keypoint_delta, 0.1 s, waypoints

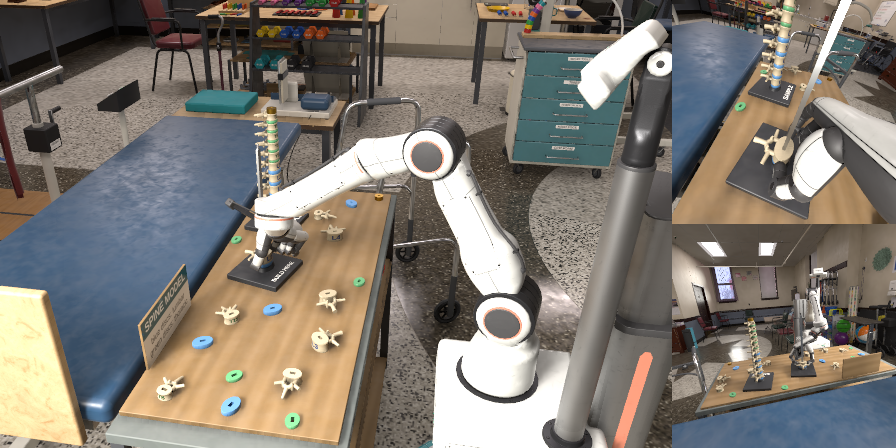R -188 850 1375, -33 93 17, 40 -2 92, 29, tips 23 32 155, 23 99 156, 9 65 89, -14 61 79, -31 59 72. Base. Camera 903, 0 48 88, 100 0 0

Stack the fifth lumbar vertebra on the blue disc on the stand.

R500500500498500494502500506t499495503i499504505m500499501r500500500l501500501 B500501500
